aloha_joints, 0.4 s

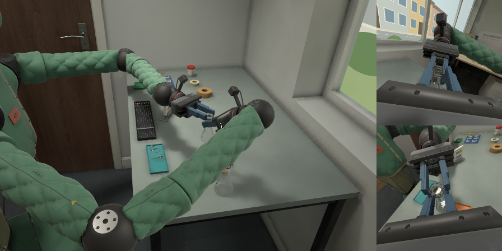R joints 81 51 -69 83 142 -97 -79, 798 -282 187, -43 75 -51, 87 50 -1, 23. L joints 85 21 -85 105 4 -24 80, 794 -275 216, 50 -87 0, -87 -50 0, 31. Torso joints 470. Camera 470 -1073 712, 26 80 -53, 96 -29 2
[1.476, 0.362, -1.489, 1.828, 0.072, -0.419, 1.405, 0.28, 1.410, 0.893, -1.198, 1.442, 2.481, -1.691, -1.376, 0.21, 0.470]

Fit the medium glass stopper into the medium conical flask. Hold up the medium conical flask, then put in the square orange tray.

[1.526, 0.362, -1.520, 1.828, 0.094, -0.422, 1.436, 0.00, 1.420, 0.891, -1.191, 1.438, 2.495, -1.696, -1.367, 0.00, 0.463]
